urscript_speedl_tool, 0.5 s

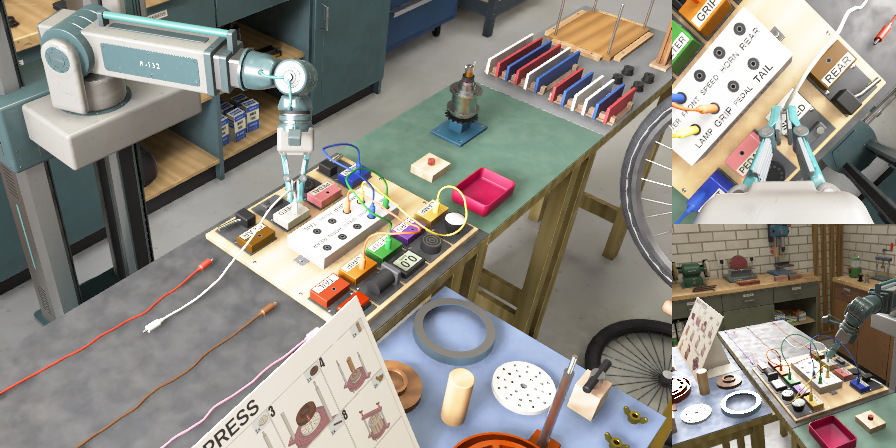R -41 888 1173, 2 88 -48, -100 -1 -6, 5. Camera 960, 3 63 77, 100 -5 0

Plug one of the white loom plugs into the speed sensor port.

speedl(in_tool([0.007, 0.001, -0.013, 0.00, 0.00, 0.00]), a=5)
rq_move(255)
